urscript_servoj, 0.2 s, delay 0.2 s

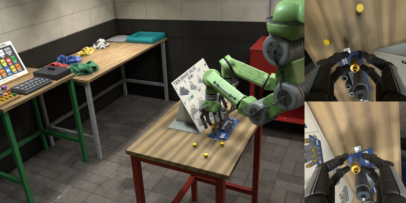R joints -2 -25 50 86 123 144 -38, 413 -186 65, 0 0 -100, -96 29 1, 30, tips 18 -23 147, 18 23 147, -18 22 147, -18 -22 147. L joints -27 -17 53 72 128 138 -42, 421 24 65, 0 0 -100, 96 -28 0, 30, tips 18 23 147, 18 -23 147, -18 -22 147, -18 22 146. Torso joints 807. Base. Camera -116 1402 882, 49 -77 -41, -86 -50 -9
servoj([-0.0317, -0.4283, 0.8666, 1.4929, 2.1527, 2.5101, -0.6675]) # right
rq_move(194) # right
set_thumb([0.018, -0.023, 0.147]) # right
set_index([0.018, 0.023, 0.147]) # right
set_middle([-0.018, 0.022, 0.147]) # right
set_ring([-0.018, -0.022, 0.147]) # right
servoj([-0.4698, -0.2930, 0.9226, 1.2539, 2.2291, 2.4065, -0.7318]) # left
rq_move(194) # left
set_thumb([0.018, 0.023, 0.147]) # left
set_index([0.018, -0.023, 0.147]) # left
set_middle([-0.018, -0.022, 0.147]) # left
set_ring([-0.018, 0.022, 0.146]) # left
set_torso([0.807])
set_base([0.000, 0.000, 0.0000])

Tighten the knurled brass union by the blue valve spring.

servoj([-0.0463, -0.4573, 1.0213, 1.3153, 2.2229, 2.4025, -1.5436]) # right
rq_move(213) # right
set_thumb([0.018, -0.017, 0.147]) # right
set_index([0.018, 0.018, 0.147]) # right
set_middle([-0.018, 0.017, 0.147]) # right
set_ring([-0.018, -0.017, 0.146]) # right
servoj([-0.4992, -0.2583, 0.7669, 1.4311, 2.1454, 2.5139, 0.1942]) # left
rq_move(211) # left
set_thumb([0.018, 0.018, 0.147]) # left
set_index([0.018, -0.018, 0.147]) # left
set_middle([-0.018, -0.017, 0.147]) # left
set_ring([-0.018, 0.017, 0.146]) # left
